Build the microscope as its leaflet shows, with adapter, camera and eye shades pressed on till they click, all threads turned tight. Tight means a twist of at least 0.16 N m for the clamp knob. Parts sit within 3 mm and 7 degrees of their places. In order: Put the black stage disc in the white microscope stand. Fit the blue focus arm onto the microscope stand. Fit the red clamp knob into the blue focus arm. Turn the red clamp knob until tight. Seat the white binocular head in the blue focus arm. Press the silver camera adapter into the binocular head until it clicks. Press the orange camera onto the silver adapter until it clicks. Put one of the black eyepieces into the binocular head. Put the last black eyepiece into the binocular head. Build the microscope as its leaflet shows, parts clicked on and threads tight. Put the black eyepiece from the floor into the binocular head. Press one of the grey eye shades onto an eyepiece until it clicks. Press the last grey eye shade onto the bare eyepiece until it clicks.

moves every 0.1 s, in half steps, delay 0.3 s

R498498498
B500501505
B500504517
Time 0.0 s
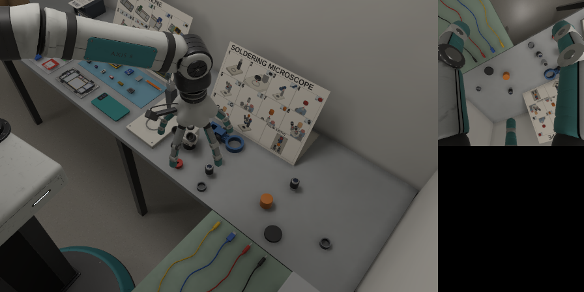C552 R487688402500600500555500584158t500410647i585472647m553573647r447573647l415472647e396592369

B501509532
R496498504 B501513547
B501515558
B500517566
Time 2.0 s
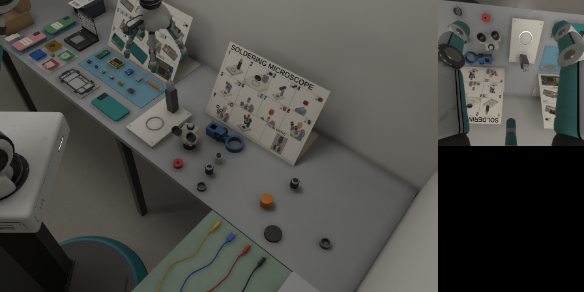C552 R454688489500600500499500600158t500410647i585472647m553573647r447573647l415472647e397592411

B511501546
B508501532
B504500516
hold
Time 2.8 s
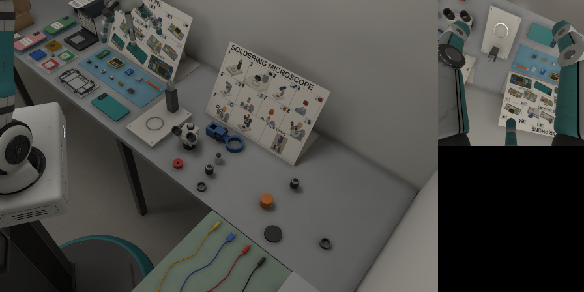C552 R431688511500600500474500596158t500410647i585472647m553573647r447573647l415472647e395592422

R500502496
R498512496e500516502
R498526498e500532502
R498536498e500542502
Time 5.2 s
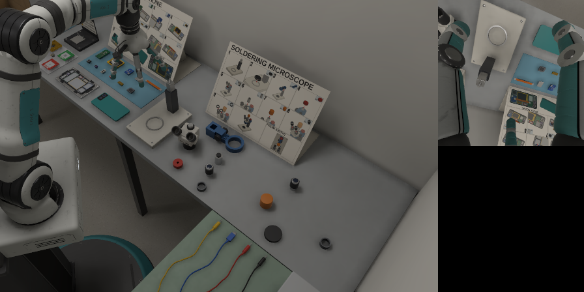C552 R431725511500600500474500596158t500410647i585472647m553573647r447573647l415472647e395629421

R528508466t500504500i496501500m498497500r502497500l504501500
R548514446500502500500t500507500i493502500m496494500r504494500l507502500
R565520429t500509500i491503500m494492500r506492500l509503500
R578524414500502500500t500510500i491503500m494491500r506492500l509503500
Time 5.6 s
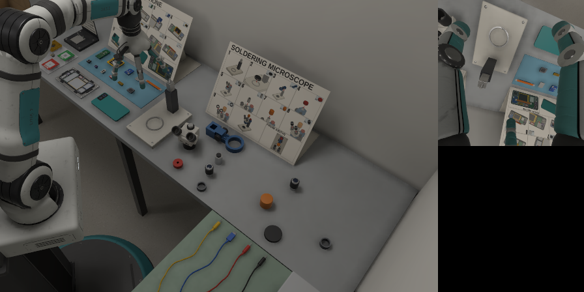C552 R432725510500600500474500596158t500410647i585472647m553573647r447573647l415472647e396629421

R584526408t500508500i490503500m494491500r506491500l510503500
R585526406500502498500t500506500i490503500m494492500r506491500l510503500
R587526405t500505500i490504500m493491500r506491500l510504500
R585528406500502500500t500506500i490504500m493491500r507491500l510504500
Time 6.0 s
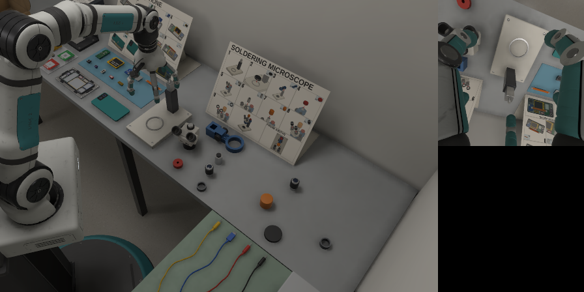C552 R448731493499600500475500597139t500423647i574476647m545562647r454563647l426476647e399627415

R585528406t500507500i490504500m494491500r507491500l510504500
R587526405500502498500t500508500i490503500m494491500r507491500l510503500
R587526405498504498500t500508500i489503500m494491500r506491500l511503500
R585526406t500508500i489503500m493491500r507491500l511503500
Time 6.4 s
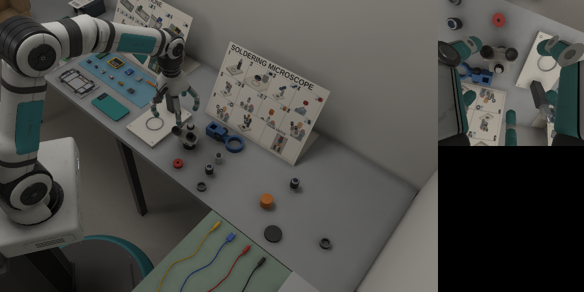C552 R468737473499600501476499597116t500430647i561480647m538552647r462552647l439480647e405626409

R585528406500502498500t500509500i489504500m493491500r507491500l511504500
R585528406500502498500t500508500i495502500m497496500r503496500l505502500
R585526406t500509500i495502500m497496500r503496500l505502500
R587526405500502498500t500510500i496501500l504501500
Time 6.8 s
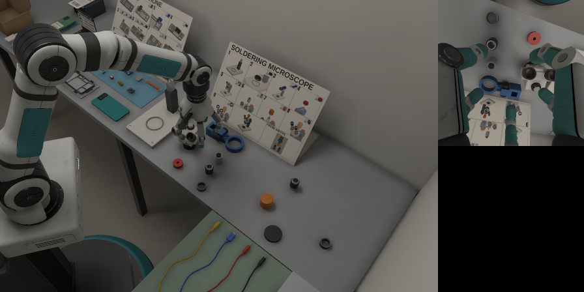C552 R487743453499600500478500598092t500440647i549484647m530541647r470541647l451484647e413628405

R587526405t500504499i494502498m496495498r504495498l506502498
R587526405500502498500t500516495i477507492m486480492r514480492l523507492
R585526408t500503500i500499500m499500500r500499500l500499500
R585528408498502498500t500505500i496501500m498497500r502497500l504501500
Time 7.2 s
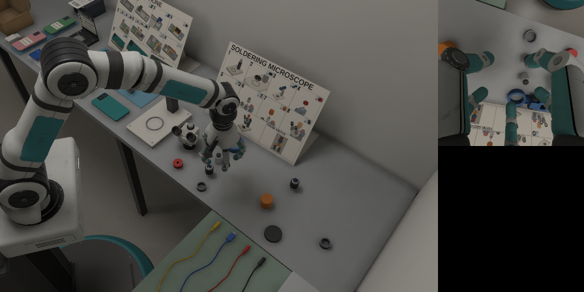C552 R507750432499600501479499598076t500452647i542486647m527536647r474536647l458486647e425633400

R585528406498504498500t500496502i511497503m507509503r493510503l489497503
R587528405
R584530408
R576534418500502498500
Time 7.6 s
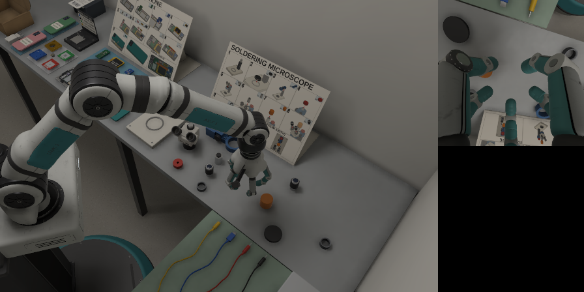C552 R524755415500600500480500598060t500458646i535488645m521530645r479529645l465488645e438641395

R563538431
R541538455
R520534476
R507518491
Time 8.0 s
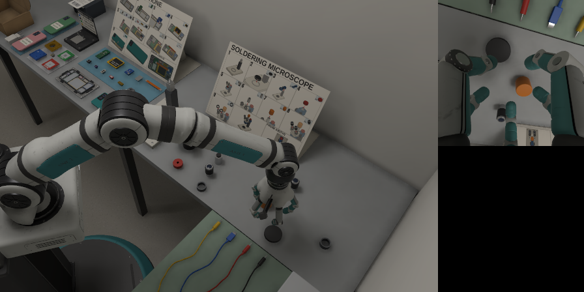C552 R544763393500600500482500598071t500457646i541487646m526534646r474535646l459487646e451655387

hold
hold
R498498500
hold
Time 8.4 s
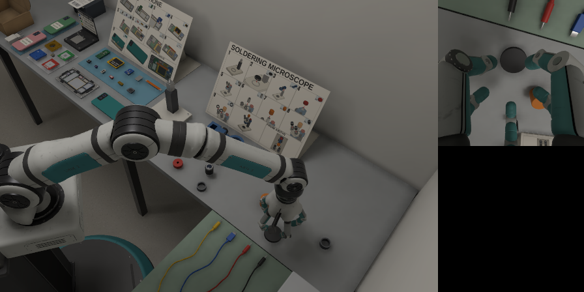C552 R549770388500600500482500598071t500457647i541487646m526535646r474535646l459487646e456663384

hold
hold
R496496498
hold
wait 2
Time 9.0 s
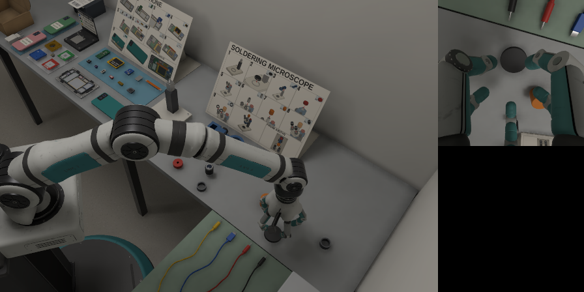C552 R549770388500600500483500598071t500457647i541487646m526535646r474535646l459487646e456663384

R496518500500512500500
R494540498500522500500
R492560499500522500500
R492568499500520500500
R494556498500514500500
